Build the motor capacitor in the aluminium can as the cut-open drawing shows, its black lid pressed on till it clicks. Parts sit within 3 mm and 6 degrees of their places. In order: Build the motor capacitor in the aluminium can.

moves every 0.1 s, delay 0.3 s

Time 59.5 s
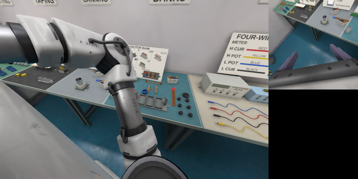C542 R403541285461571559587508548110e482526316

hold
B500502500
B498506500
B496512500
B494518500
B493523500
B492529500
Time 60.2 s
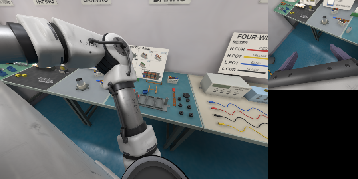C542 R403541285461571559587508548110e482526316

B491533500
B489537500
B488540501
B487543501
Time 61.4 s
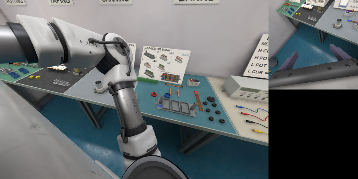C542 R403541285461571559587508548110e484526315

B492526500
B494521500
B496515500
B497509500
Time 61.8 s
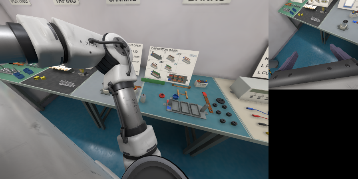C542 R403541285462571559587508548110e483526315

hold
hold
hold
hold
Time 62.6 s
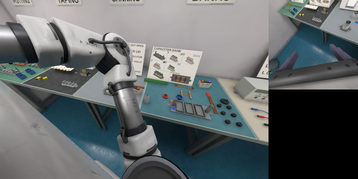C542 R403541285461571559587508548110e482526316

R519515536497502498460e526522522
R524519543497502498460e535527525
R527520546496502498460e549520519
R529520547496502498460e553520515
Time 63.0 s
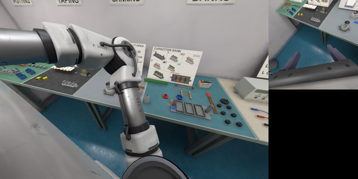C542 R407544292462573558588508547086e486529319

R531520546495502498460e555518510
R532520545494502497470e554518506
R533520545494503497500e552518502
R535520543495503497500e552516497
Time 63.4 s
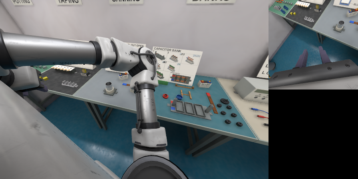C542 R418552311466576555589508545031e503537327

R536520542494503497500e549517495
R538520541494503497500e545519494
R539520540494503497500e544515489
R541520538494504497500e542512486
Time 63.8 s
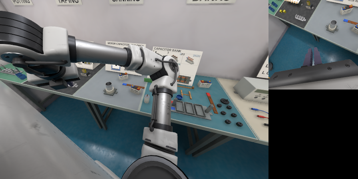C542 R433560328470582549591508541007e525545328

R543519535493504497500e537516487
R545519533493503497500e533520488
R546519532493503496500e536509481
R548518529493504496500e533505479
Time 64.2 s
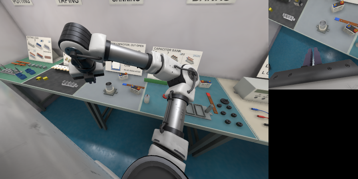C542 R449568344476587543593509536007e543552324

R550517526493504496500
R552518523493504497500
R553517521493503497500e527508479
R554516517493503497500e527499474
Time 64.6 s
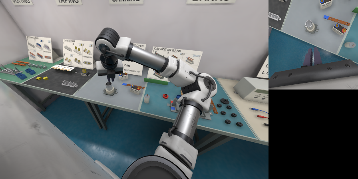C542 R468576356481592535595508531007e557556317

R555514514493504496500
R557514510493504496500
R558514508493503496500e521496473
R558513506494503497500e521493470
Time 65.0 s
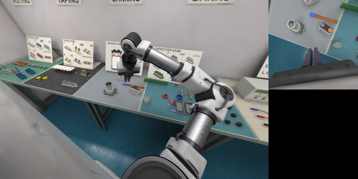C542 R493583364487596525597506525007e571560306

R558512504494503497500e518498474
R558513504494503497500e515498476
R558513504494503497500e512493477
R558512504494503497500e510495480
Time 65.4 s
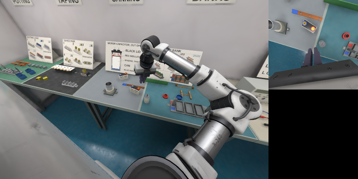C542 R513588366492598517598505521007e577560298

R558512504495503497500
R558516504495503497500
R556519503495502497500e506500488
R553524503496502498500e505497488
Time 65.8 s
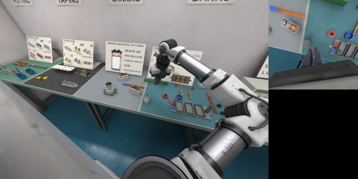C542 R540594367496600508599503516007e583559287

R550528503497502498500e505502491
R543534503497502498500
R535536503
R524532502499500499500
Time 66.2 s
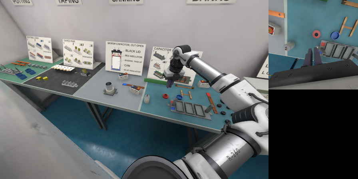C542 R562603368499600502599501513007e586560282

R516524501
R508515500
R504509500
hold
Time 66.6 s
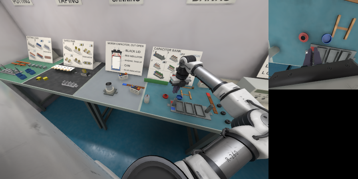C542 R572615369499600500599501512007e587565281

hold
hold
R500500500
hold
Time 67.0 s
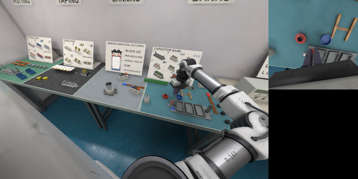C542 R574619369500600500599500512007e588567281

hold
R506502502
R512504504
R520507506
R524509507
R525512507
R522513506
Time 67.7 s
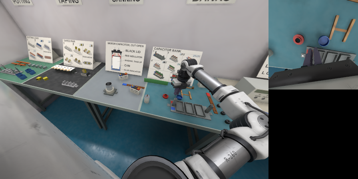C542 R577620370500600500599500512007e588568281

R515514504
R508515502
R503515501
R501513501
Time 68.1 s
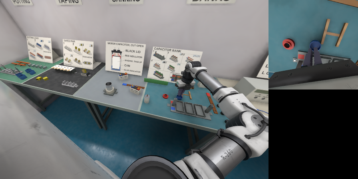C542 R586625372500600500599500512007e587570283

R500510500
R499507500
R500504500
hold
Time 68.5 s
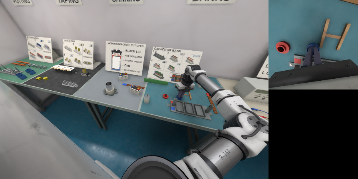C542 R588630373500600500599500512007e587573283

hold
hold
hold
R500500500500500500512
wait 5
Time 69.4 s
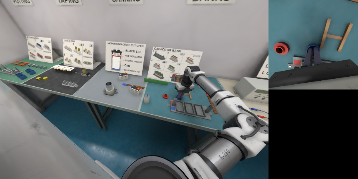C542 R588632373500600500599500512007e587574283

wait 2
R500493500
R498486500
R488476501
R476470502
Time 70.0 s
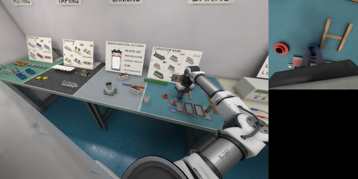C542 R588632373500600500599500512017e587574283

R464465504500499500500
R458465505500498500500
R453467505500497500500
R451471505500497500500
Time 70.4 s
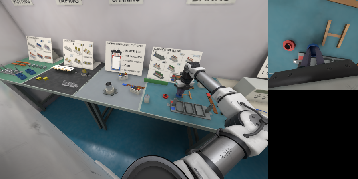C542 R583623373500600500599500512017e587570284

R448477505500497500500
R445482506500496500500
R443488506500496500500
R443492506500496501500
